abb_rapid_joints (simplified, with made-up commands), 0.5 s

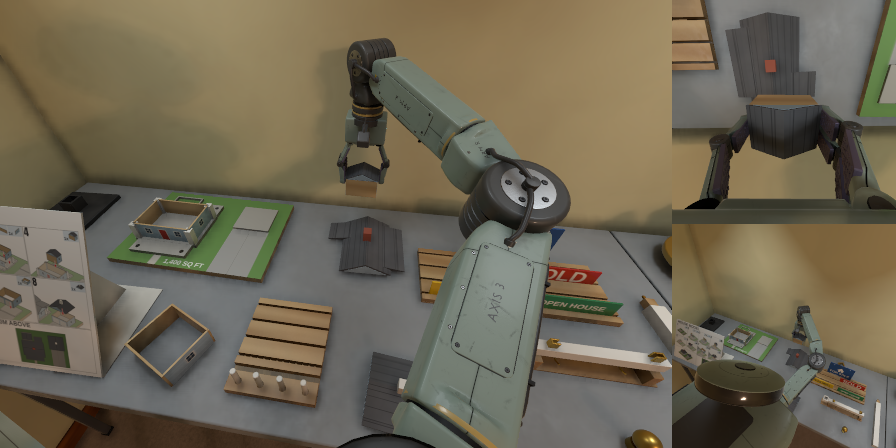R joints 12 104 -80 66 -81 104 -140, 798 229 939, 0 0 -100, -27 96 0, 78. Torso joints 581. Base. Camera 233 35 1318, 67 31 -67, 42 -91 0
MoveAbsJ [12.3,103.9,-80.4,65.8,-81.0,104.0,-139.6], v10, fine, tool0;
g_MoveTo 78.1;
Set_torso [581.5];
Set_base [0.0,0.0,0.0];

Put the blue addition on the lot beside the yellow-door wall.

MoveAbsJ [12.2,103.9,-80.4,65.8,-81.0,104.1,-139.6], v200, fine, tool0;
g_MoveTo 69.2;
Set_base [-23.0,84.2,0.1];
